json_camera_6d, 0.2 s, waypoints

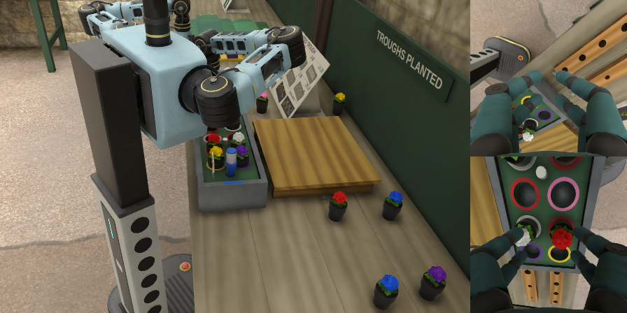R -66 -182 1373, 9 79 60, -99 15 -5, 62, tips 18 -39 131, 19 39 131, -19 39 131, -19 -39 131. L -195 -357 1532, -2 81 58, 53 -49 70, 16, tips 18 16 131, 19 -16 131, -19 -16 131, -19 16 131. Base. Camera 862, 2 -81 -59
{"right": {"position": [-0.066, -0.182, 1.373], "rotation": [0.132, 0.593, -0.795, -0.987, 0.149, -0.052], "gripper": 0.062, "thumb": [0.018, -0.039, 0.131], "index": [0.019, 0.039, 0.131], "middle": [-0.019, 0.039, 0.131], "ring": [-0.019, -0.039, 0.131]}, "left": {"position": [-0.195, -0.357, 1.532], "rotation": [-0.848, -0.323, 0.420, 0.529, -0.485, 0.696], "gripper": 0.016, "thumb": [0.018, 0.016, 0.131], "index": [0.019, -0.016, 0.131], "middle": [-0.019, -0.016, 0.131], "ring": [-0.019, 0.016, 0.131]}, "base": [0.000, 0.000, 0.000]}

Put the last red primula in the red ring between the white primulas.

{"right": {"position": [-0.014, -0.168, 1.326], "rotation": [0.130, 0.588, -0.799, -0.987, 0.150, -0.050], "gripper": 0.063, "thumb": [0.019, -0.040, 0.131], "index": [0.019, 0.040, 0.131], "middle": [-0.019, 0.039, 0.131], "ring": [-0.019, -0.040, 0.131]}, "left": {"position": [-0.195, -0.357, 1.532], "rotation": [-0.848, -0.325, 0.418, 0.529, -0.486, 0.695], "gripper": 0.016, "thumb": [0.018, 0.016, 0.131], "index": [0.019, -0.016, 0.132], "middle": [-0.019, -0.016, 0.131], "ring": [-0.019, 0.017, 0.131]}, "base": [0.000, 0.000, 0.000]}
